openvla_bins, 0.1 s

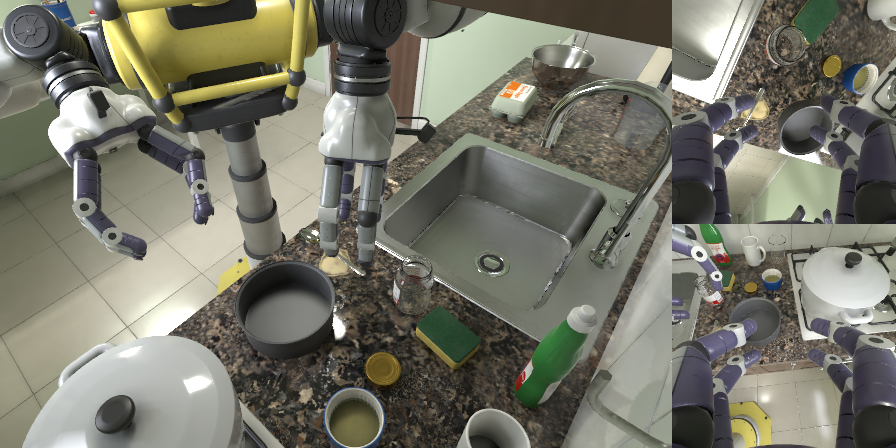R -271 3 646, 53 85 7, -73 50 -47, 88, tips 30 -57 234, 29 57 235, -29 57 235, -29 -57 235. L 33 7 707, -2 86 51, -18 50 -85, 109, tips 29 73 235, 29 -61 235, -29 -61 234, -29 61 235. Camera 1569, -3 -71 -70

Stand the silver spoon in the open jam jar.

128 128 128 128 128 128 111 128 128 128 128 128 128 128 128 128 128 128 128 127 127 135 131 139 137 112 128 125 128 128 131 127 128 131 127 128 125 126
